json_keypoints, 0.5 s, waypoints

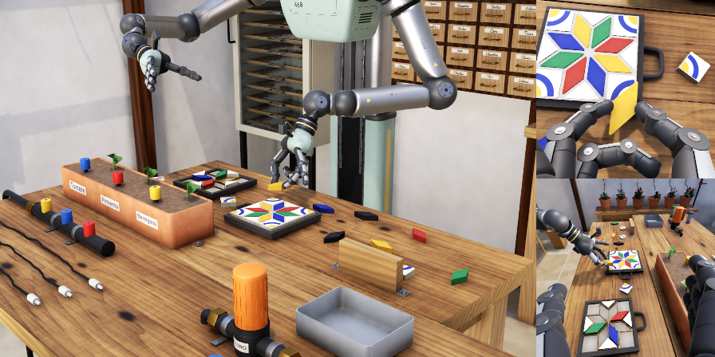R 552 -142 316, 6 95 -32, 100 -4 7, 126, tips 0 -75 145, 23 74 147, 0 74 147, -23 74 147. L 479 211 74, 61 1 -79, 1 -100 0, 22, tips 0 19 145, 23 -103 128, 0 -21 147, -23 22 98. Base. Camera 1635 1422 646, -64 -70 -32, -73 68 -2
{"right": {"points": [545.1, -255.6, 354.2, 479.3, -139.0, 311.6, 625.0, -144.9, 321.2], "thumb": [0.0, -75.3, 145.1], "index": [23.0, 73.6, 146.7], "middle": [0.0, 73.6, 146.7], "ring": [-23.0, 73.6, 146.7]}, "left": {"points": [405.6, 210.2, 169.1, 478.7, 190.2, 73.8, 478.3, 232.1, 73.9], "thumb": [0.0, 18.9, 144.6], "index": [23.0, -103.3, 128.1], "middle": [0.0, -20.8, 147.4], "ring": [-23.0, 21.5, 97.6]}, "base": [0.0, 0.0, 0.000]}

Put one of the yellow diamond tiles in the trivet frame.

{"right": {"points": [545.4, -256.0, 354.1, 479.6, -139.4, 311.4, 625.3, -145.2, 321.2]}, "left": {"points": [441.6, 22.2, 165.7, 515.1, 11.1, 70.4, 514.4, 38.4, 70.7], "thumb": [0.0, 10.9, 142.0], "index": [23.0, -103.1, 128.6], "middle": [0.0, -8.0, 143.3], "ring": [-23.0, 21.6, 97.8]}, "base": [-0.1, 0.2, 0.000]}
